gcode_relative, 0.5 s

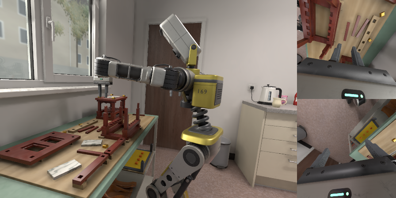R 300 -340 245, 0 0 -100, 20 98 0, 110. L 524 249 244, 0 0 -100, 88 48 0, 32. Base. Camera -289 789 357, 62 -78 -13, -78 -63 5

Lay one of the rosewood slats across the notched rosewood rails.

T2 G91 G1 X0.7 Y-1.1 Z-78.0
